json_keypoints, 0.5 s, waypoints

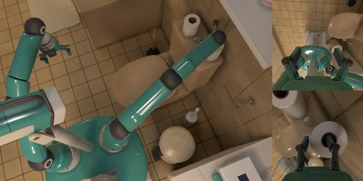R 328 -797 891, 37 -21 -91, -50 -87 0, 56. L 436 -48 1084, 0 0 -100, 0 -100 0, 96. Camera -170 -245 2010, 33 -8 -94, -36 -93 -5
{"right": {"points": [284.0, -772.0, 999.6, 346.9, -764.6, 890.9, 309.4, -830.3, 891.1]}, "left": {"points": [436.3, -47.8, 1204.4, 436.2, -105.9, 1084.4, 436.2, 10.1, 1084.4]}}

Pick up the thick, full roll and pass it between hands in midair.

{"right": {"points": [284.9, -772.3, 995.6, 347.7, -765.2, 886.9, 310.3, -830.9, 887.2]}, "left": {"points": [436.0, -47.9, 1204.3, 436.0, -105.9, 1084.3, 435.9, 10.1, 1084.2]}}
